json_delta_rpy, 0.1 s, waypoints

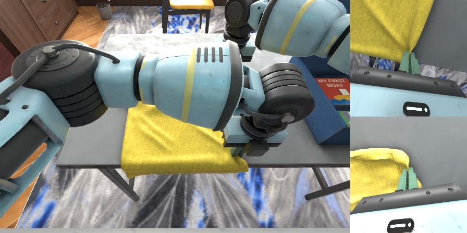R 662 -167 27, 0 0 -100, 1 -100 0, 3. L 393 -155 20, 0 1 -100, 1 -100 -1, 4. Base. Head 0 54. Camera 218 0 416, 58 0 -81, 0 -100 0

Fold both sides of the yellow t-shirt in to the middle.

{"right": {"position": {"x": -1.3, "y": 20.9, "z": 28.2}, "rotation": {"roll": -0.1, "pitch": 0.0, "yaw": 0.0}, "grip": 0.05}, "left": {"position": {"x": 0.3, "y": 14.1, "z": 18.6}, "rotation": {"roll": -0.2, "pitch": 0.5, "yaw": 0.0}, "grip": 0.05}, "base": {"forward": -0.3, "left": -0.1, "turn_left": 0.0}, "head": {"pan": 0.0, "tilt": -0.2}}
